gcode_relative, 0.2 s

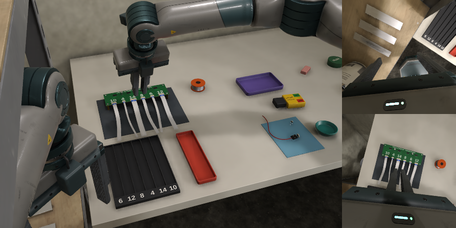R 842 -214 106, 31 -23 -92, -55 -83 2, 13. L 642 203 157, 0 0 -100, 0 -100 0, 128. Camera 329 369 646, 44 -64 -63, -82 -57 -1

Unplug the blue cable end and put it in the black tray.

T1 G91 G1 X19.4 Y5.9 Z-7.6 A-0.7 B-1.3 C-2.1 S13.2
T2 G91 G1 X0.1 Y0.3 Z-0.1
